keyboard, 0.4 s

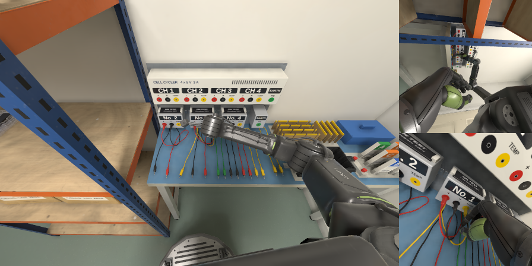R 49 541 474, 2 99 12, 19 -12 97, 0, tips 15 37 124, 17 53 125, 6 43 75, -10 40 66, -21 39 60. L -220 561 -61, 75 -66 5, -7 -15 -99, 10, tips 15 -34 125, 21 -59 126, 4 -59 126, -13 -60 122, -28 -62 109. Base. Head -9 49. Camera 610, 0 75 66, 100 0 0

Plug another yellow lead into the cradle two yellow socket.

R> a4 r1 index -1 1 0 L> a4 f1 s1 x1 B 1 -7 -0.1
